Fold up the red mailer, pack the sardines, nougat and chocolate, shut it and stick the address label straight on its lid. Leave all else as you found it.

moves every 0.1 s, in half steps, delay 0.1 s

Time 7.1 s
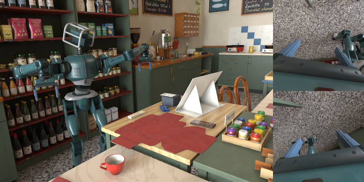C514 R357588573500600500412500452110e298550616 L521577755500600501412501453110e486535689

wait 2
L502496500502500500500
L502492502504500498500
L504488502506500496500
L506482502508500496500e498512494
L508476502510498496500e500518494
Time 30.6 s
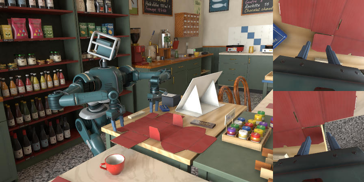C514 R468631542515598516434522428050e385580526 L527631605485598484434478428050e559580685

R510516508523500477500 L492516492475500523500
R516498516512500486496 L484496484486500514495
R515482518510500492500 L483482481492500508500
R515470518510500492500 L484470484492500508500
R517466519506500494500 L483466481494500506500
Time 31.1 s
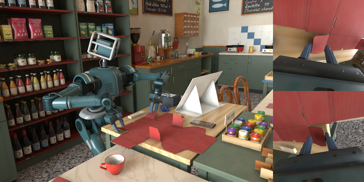C514 R471630545528591531439542433041e381581528 L523629601472591469438458433041e559584690

R521466525 L477466477
R529472531 L471472469e501484460
R535480535498500502495 L465480463502500498495e500480446
R539490539e550492488 L461490459
R541502543498500502500 L459500459502502498500
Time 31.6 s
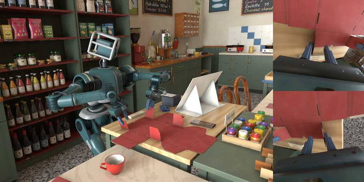C514 R479623554528591530438541433036e390579525 L515623592472591469438458433036e559580678

R537514541 L463514461
R533526535 L467526465500500502500
R523532525502500498500 L477530475
R516532516 L486530486498500502500
R508528508502500498500 L492530492
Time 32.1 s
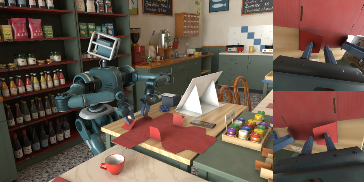C514 R487630563528591530439541433036e400582524 L507629584472591469438458433036e557583668

R504524502 L498526496
R500516500 L500516500
hold
hold
R496492494498500504500 L510476504504500496500
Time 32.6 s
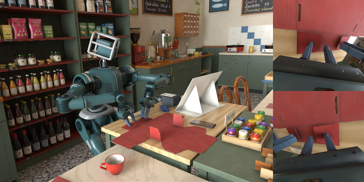C514 R488632563529591531439542433036e400583524 L507632584471591469438458434036e557584668

R494474488496500506500 L520448511508500492500
R490464484492500508500 L520428511510500490500
R487466480488500510500 L516424510512498488500
R479478473482500513500 L508436508510486488500
R475490471476502513494 L502456506506472490500
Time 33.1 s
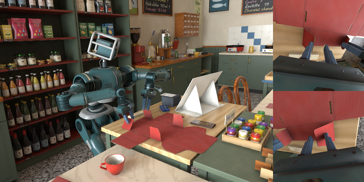C514 R484625558521596521436530429036e401578523 L511615586481595477438470427036e556573665

R477504473466504505500 L496478502500456496500
R479514477454504497488e494484500 L492494500494444500500
R483522481446504488500e496486500 L492502500490438500500
R488522486448506484476e502500498 L492502500490438500500
R494512494468504489500 L492502498490438500500
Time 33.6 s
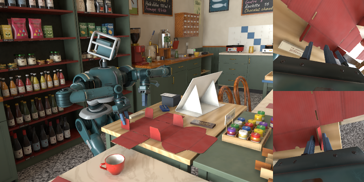C514 R479629552526594479433502426015e401575523 L510612587498594466481467408036e556567665

L492502500490438502500
L492502502490438502500
L492502502490436500500e485478468
L494502502490436500500
L494502504490438500500
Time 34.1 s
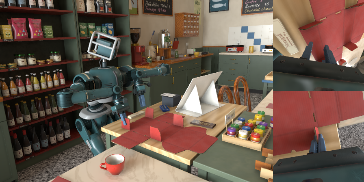C514 R479629552527593475432500426002e402575523 L508613587521590463536458417036e552562657

L492504506490438502500
L492502504490442502500
L496500502494462500500
hold
hold
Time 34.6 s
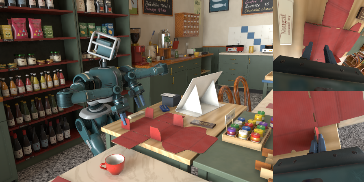C514 R479629552527593475432500426002e402576523 L506613588535588468565453440036e548561649

hold
R502498496512500512500
R506494492523500525500
R508494490527500529500
R510496490527500531500
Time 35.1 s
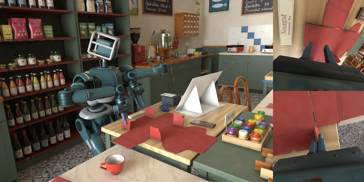C514 R480627551514598487432500426002e405574523 L506613588535588468565453440036e548561649

R510496492529500531500
R508498492529500531500
R508500490529500531500
R510502490529500531500
R510504490527500531500
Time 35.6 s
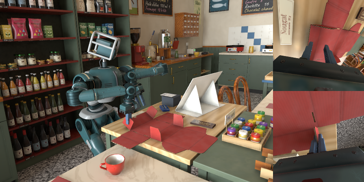C514 R483625548485598514432500426002e418574524 L506613588535588468565453440036e548561649

R510506490527500529500
R510508490527500529500e556496514 Le500500500
R510508490527500531500e557486518
R508510492527500529500e563490520
R508510492525500527500e563494524 L502506498500500500494
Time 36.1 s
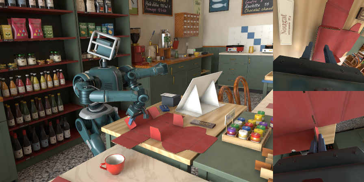C514 R486625545459583538432500426002e433573529 L506613588535588468565453440036e548560649

R504510494516500516500e541496517 L510528490
R500508498e512504504 L521552481
Re500504498 L523560477
L523558479500500500470
L514536486
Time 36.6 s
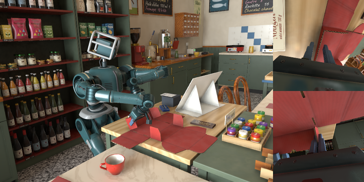C514 R487625545453577544432501427002e438572531 L511626583535588468565453440021e549568648

hold
hold
R500508500
hold
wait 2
R480508497e484488494 L480502499
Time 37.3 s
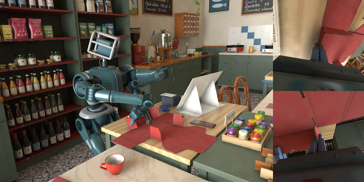C514 R487625545453577544432501426002e438572531 L512627583535588468565453440003e549568648

R460508497e466478487 L460502497
R450508494 L450502494
R450508494 L452500495
R452508497 L454502495
R454508497500500502524 L456502495
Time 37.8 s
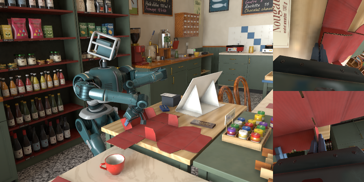C514 R477625544454577544432501426002e427569527 L501627582536588468565452441003e543569639

R470508497 L472502497
hold
L500500500502502502500
L500500500
hold
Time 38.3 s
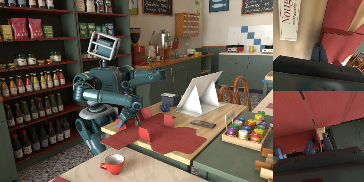C514 R472626543453577544432501426026e424569526 L497627581535588468565452441003e541569637

R504500496498498500506 L500502500504500504500
R527496473492500492500 L500500498514502514500
R554492446484500484510 L502498498525502527500
R566492436481500479500 L502498498531500531500
R568496436479500479500e540484515 L502498500531500531500
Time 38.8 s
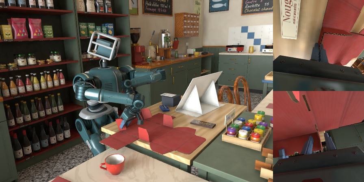C514 R480625535459583537432500426036e429568528 L497626581523595479570469435003e543571639

R568502434479500477500 L502500500529500529500
R566508434479500477494 L502502500525500527500
R562514438481500479500 L500502500519500519500
R558516444483500481494 L500504500512500512500
R554516448482498483500 L500504502508500506500
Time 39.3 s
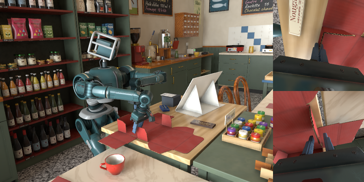C514 R497627518477595521432500426026e440568532 L497626580501600499574499432003e544575639

R549516453484498486500 L500504502
R531512471490500490500
hold
hold
hold
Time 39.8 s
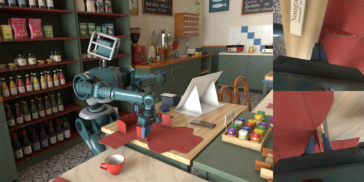C514 R506630511486598513433500426024e445570535 L497626580499600501574501432003e544575639

R506500500500500500497
R510500500
R508500502500502500497
hold
R500500500500500500497
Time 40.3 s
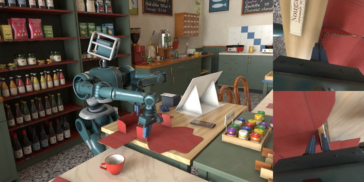C514 R507630511486598513432500427018e447570536 L497626580499600501574501432003e544575639

hold
R500500498500500500497
hold
R500502500500500500497
hold
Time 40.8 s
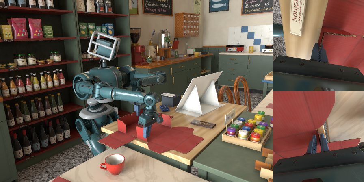C514 R507630511486598513432500427009e447570536 L497626580499600501574501432003e544575639

R500500500500500500497
hold
hold
R500498500498500498500
R496492502488500490500
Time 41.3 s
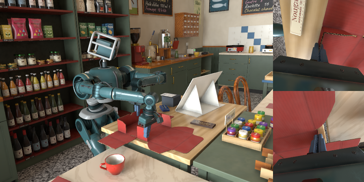C514 R507630511486598513432500427003e446570535 L497626580499600501574501432003e544575639

R494484506479500479500
R492480508475500473500
R490480510473500469500
R488482514473498469500e415472479
R488482516473498469500e422472488
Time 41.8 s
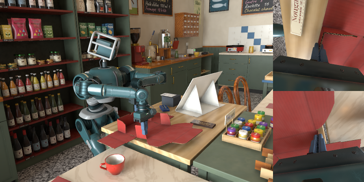C514 R505625512508599491432499427003e424562527 L497626580498600501573502432003e544575639

R485484520473500469500e428486490
R483486522473498471500e428496492
R479488525475498471500e436498496
R477492529477498473500
R475498531479498475500
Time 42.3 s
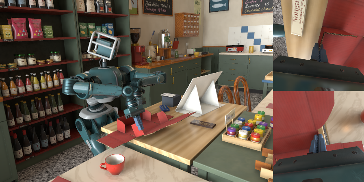C514 R500621516536586465431499427003e405560525 L497626581498600502573503432003e544575639

R475504531481498477500
R475512531485498482500
R475518529486498486500
R475524529488496490500
R475530529492496492500
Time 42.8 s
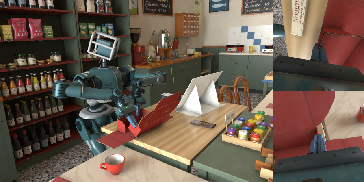C514 R493621523552569450431499428003e395565525 L497626581498600502573503432003e544575639

R479534525494498494500
R483536520496498496500
R490538514498496498500
R494536510498496500500
R498530506
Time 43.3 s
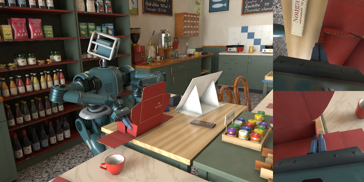C514 R488626528558561445431500427003e393570525 L497626581498600502573503432003e544575640

R500522502502498502500
R500520502
hold
hold
R504510500504498504500
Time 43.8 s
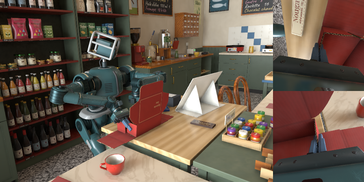C514 R488627528558561446431500427003e393570525 L497626581498600502573503432003e544575639

R508496496506500506500
R512482492506500508500
R514474488508500510508
R518476487510500510500
R521482483512500510511e518472503
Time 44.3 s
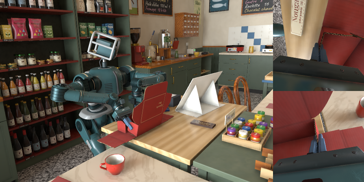C514 R490623527552569449431500428010e395566525 L497626581499600501573502432003e544575639

R521490479514500514500
R521494477516500516504
R521498477517500519500
R521502477517500521500
R523504479519500521500
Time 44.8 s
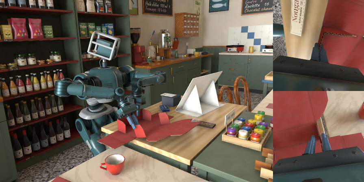C514 R496621521541582460431499428020e403560525 L497626580498600501573502432003e544575639

R523504479519500519500
R514502486514500512500
R504502496506500506500
R500500498
hold
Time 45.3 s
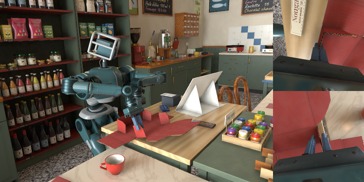C514 R500622517530591471431500428020e409559526 L497626580498600501573502432003e544575639

R500500498500500500497
R506506494508500508500
R512512486519500521497
R517516482525498527497
R517516482527498527497
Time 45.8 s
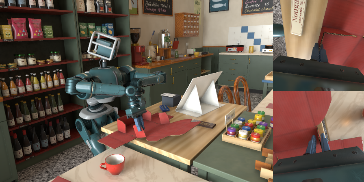C514 R502624515518597482431499427014e418560526 L497626580498600501573502432003e544575639

R512510488519498519497
R506504496508500506497
hold
R498500498500500500497
hold
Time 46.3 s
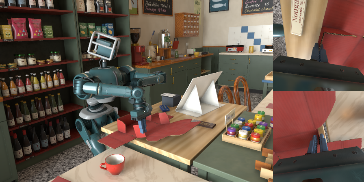C514 R504625514510599491432500427003e424561527 L497626580498600501573502432003e544575639

R500500500498500500497
R496496502490500492500
R492488508479500479500
R486486512473500471507e432480494
R482488515473500469500e432486496
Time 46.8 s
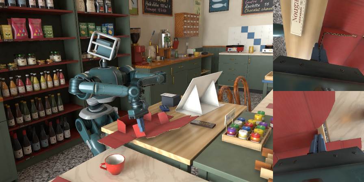C514 R502623515524594477432499427002e415559526 L497626580498600501573502432003e544575639

R477492519473500473500e438500496
R475494523475500475500e444510496
R475500527479498477500e454510499
R473506529483498481500
R473512529486498484500
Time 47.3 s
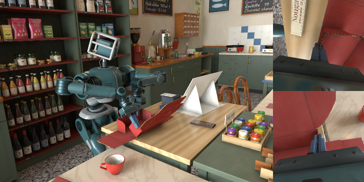C514 R496620520546576455431499428003e400560525 L497626581498600501573502432003e544575639

R473520529488498488507
R475526529490498492500
R475532527492498492500
R479534523492498494500
R483538520496498498500
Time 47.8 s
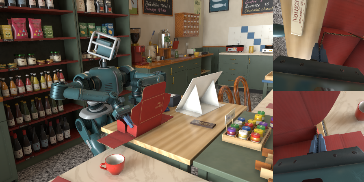C514 R489623527556563446431500428003e393566525 L497626581498600501573502432003e544575639

R490538514498498500500
R494538510500498500500
R496532506
hold
R498522504
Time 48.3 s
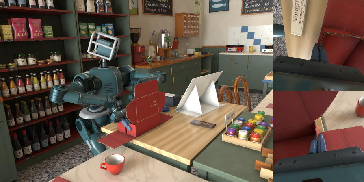C514 R487627529557561445431500428003e393569525 L497626581498600501573502432003e544575639

hold
R498520504500498502490 L502504496500500498518
hold
R498520502 L502502498
hold
R498520502500498502500 L502498500
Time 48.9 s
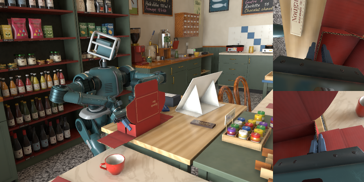C514 R487627529557561445431500428002e393569525 L497626580499600502573502432021e543575639

R498518502 L502474500
R498516502 L504440500498502500500
R498512502 L522436509492510500500
R498508500 L543454521486524500500
L565474534478538501500
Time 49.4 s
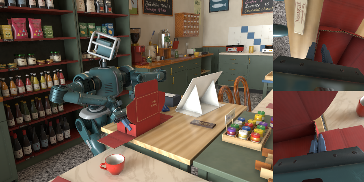C514 R487627529558562446432500427002e393569525 L501615582499600497569499428021e547570645

L581488540472546501493
R498508500 L587500545470550501500
L589504547468552501494
L583506545470550501500
L581512542472548501500
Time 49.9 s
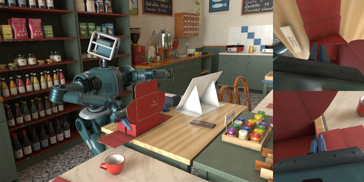C514 R487627529558562447432500427002e392569525 L523613594491595472531476408010e559578680

L575520540474544501500
L571526540474542501490e491524602
L567532538476540499500
L565536536478540499500
L561540536478538499500
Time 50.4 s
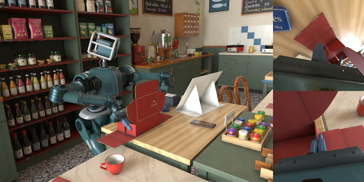C514 R487627529558562447432500427002e392569525 L543620606475586456494453412000e556586705

L559540536478536501500
L541528525484526500500
L518512511
hold
L498500498500502500500
